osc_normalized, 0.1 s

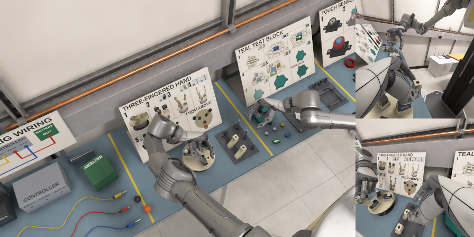R 557 -181 193, 1 64 -77, 100 -2 0, 17, tips 15 27 134, 16 74 135, 7 47 80, -11 43 71. L 561 64 157, -69 4 -72, 17 98 -11, 5, tips 17 -38 133, 18 -70 135, 7 -48 68, -11 -47 60. Camera 130 446 1407, 44 -27 -85, -59 -81 -5

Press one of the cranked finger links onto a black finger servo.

[0.005, 0.006, -0.007, -0.025, -0.002, 0.000, 0.67, 0.000, 0.000, 0.000, 0.000, 0.000, 0.000, 0.000, 0.000, 0.000, 0.000, 0.000, 0.000, 0.008, -0.005, 0.009, 0.000, 0.000, 0.000, 0.91, 0.000, 0.000, 0.000, -0.009, -0.002, -0.001, 0.000, 0.000, 0.000, 0.000, 0.000, 0.000]
